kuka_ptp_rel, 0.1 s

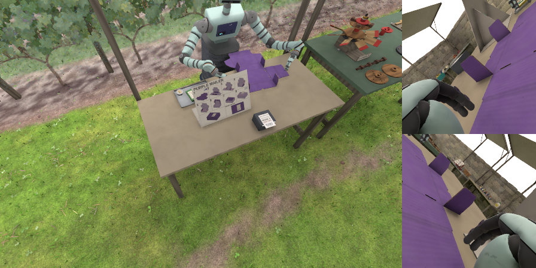R joints 47 53 -21 101 85 -56 4, 625 -180 816, 27 26 -93, 66 65 38, 47, tips 12 9 104, 18 69 105, 3 69 105. L joints 45 38 26 76 104 -103 -21, 629 383 817, 26 -27 -93, -65 66 -37, 47, tips 12 -9 104, 17 -69 106, 3 -69 105. Torso joints 126. Base. Camera 1732 -687 1964, -51 13 -85, 29 96 -3

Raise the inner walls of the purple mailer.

R: PTP_REL {A1 0.24, A2 -0.29, A3 -0.20, A4 -0.17, A5 -0.88, A6 0.00, A7 0.80}
R: GRIP(47.2)
L: PTP_REL {A1 0.52, A2 -0.01, A3 -0.10, A4 -0.93, A5 -0.27, A6 0.17, A7 -0.56}
L: GRIP(47.0)
